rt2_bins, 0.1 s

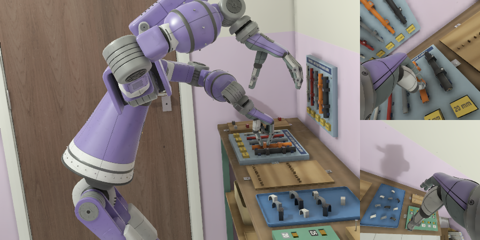R 422 -414 359, 0 0 -100, 96 -29 0, 96, tips 15 -12 123, 21 106 124, 4 106 125, -13 107 122. L 486 141 30, 0 0 -100, -100 1 0, 0, tips 15 -36 124, 16 -59 125, 7 -44 65, -10 -42 57. Base. Camera 154 -1756 626, 1 97 -25, 100 -3 -8

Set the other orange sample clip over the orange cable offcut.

0 128 128 128 128 128 128 0 128 128 128 128 128 128 128 128 128 128 128 128 128 128 128 128 128 128 255 128 130 129 128 126 129 128 128 128 128 128 128 128 128 128
